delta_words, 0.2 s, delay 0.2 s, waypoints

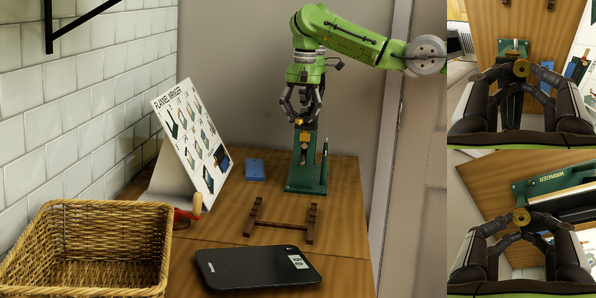R 281 339 1816, 0 100 0, -40 0 -92, 23, tips 18 -19 146, 18 20 146, -18 6 141, -18 -6 141. L 222 340 1607, 0 100 0, -99 0 14, 24, tips 18 20 146, 18 -20 146, -18 -6 142, -18 6 142. Base. Camera 1442, 1 26 96, 100 -5 0

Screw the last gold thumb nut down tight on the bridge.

R right 14 away 11 cw 55 close 14t501512495i499479492m500494497r500506498 L right 14 near 9 cw 56 close 15t500487495i500519493m500505498r500495498 B500500500
